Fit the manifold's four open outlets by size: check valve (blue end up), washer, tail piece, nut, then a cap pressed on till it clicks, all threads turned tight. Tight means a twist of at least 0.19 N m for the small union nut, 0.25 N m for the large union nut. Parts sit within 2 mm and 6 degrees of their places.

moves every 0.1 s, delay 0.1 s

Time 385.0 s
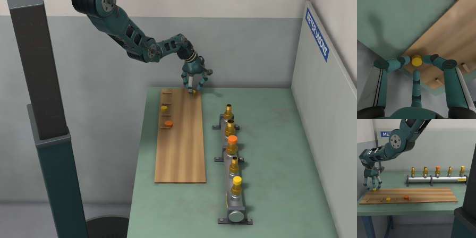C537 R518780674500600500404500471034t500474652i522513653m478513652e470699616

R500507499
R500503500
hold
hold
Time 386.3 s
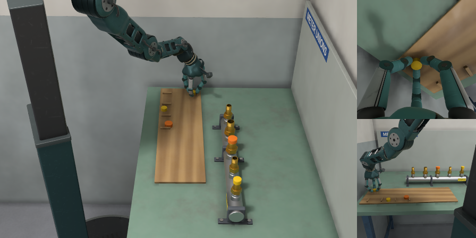C537 R518783674500600500404500471021t500481653i516509654m483510653e471698618

Rt500522487i472484479m527484480
hold
Rt500521488
hold
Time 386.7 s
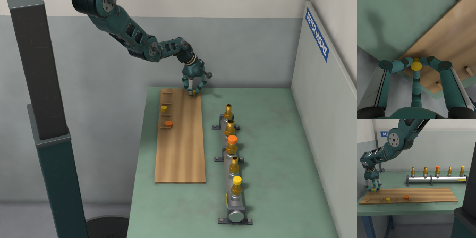C537 R518783674500600500404500471018t500482651i515508652m485509652e471698618

hold
R501495499
R502490496
R506487487500501500500
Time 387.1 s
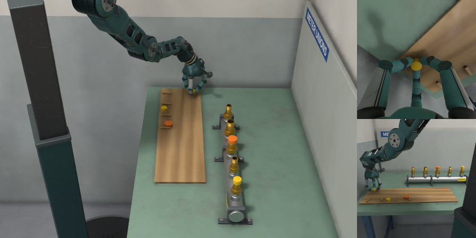C537 R519781674500600500404500471018t500482651i515508652m485509652e470698617

R510485475500502500500
R515481465500503500500
R518477460500504500500
R519474458500505500500
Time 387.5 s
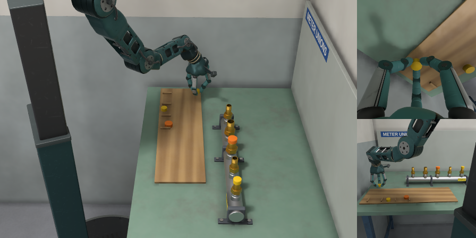C537 R522776665500600500404500474018t500482651i515508652m485509652e468705607

R519474458500506500500
R519474458499507500500
R520473458499507500500
R520473458499507500500
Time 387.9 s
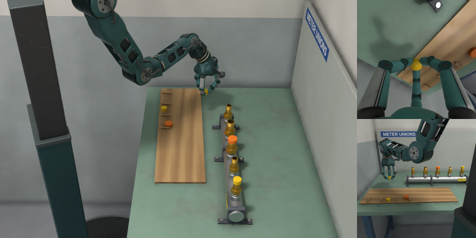C537 R531763646500600500401500483018t500482651i515508652m485509652e467710596

R519474458500507500500
R520474458500506500500
R520475457499506500500
R520478456499506500500
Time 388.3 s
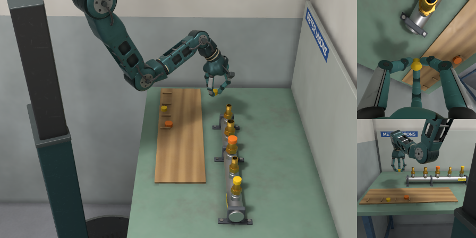C537 R540752628500600501400500492018t500482651i515508652m485509652e469711590

R519481457499505500500
R518486461500504500500
R515491467500503500500
R512497475
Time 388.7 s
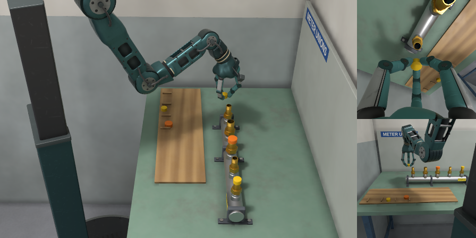C537 R547745611500600501400500499018t500482651i515508652m485509652e473711585

R508502482
R505504490499500500500
R502504496
hold
